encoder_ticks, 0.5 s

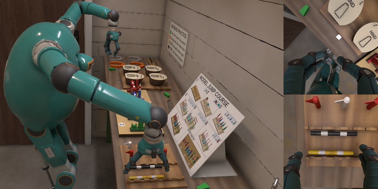R joints 60 95 -72 70 117 -73 -21, 394 -600 51, 0 16 -99, 100 8 2, 126, tips 0 -75 146, 12 74 147, -12 74 147. L joints 88 103 -68 132 -72 86 4, 316 332 189, 1 0 -100, 70 -72 1, 28, tips 0 23 145, 12 -22 146, -12 -22 147. Torso joints 478. Base. Camera 203 -1318 685, 18 89 -42, 98 -16 9
2733,3133,1224,2844,3384,1215,1812,126,0,-75,146,12,74,147,-12,74,147,3054,3224,1276,3547,1228,3025,2090,28,0,23,145,12,-22,146,-12,-22,147,478,0,0,2048

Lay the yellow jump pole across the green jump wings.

2713,3113,1221,2828,3384,1237,1803,126,0,-75,146,12,74,147,-12,74,147,3054,3224,1276,3547,1228,3025,2090,28,0,24,145,12,-22,146,-12,-22,147,478,0,0,2048
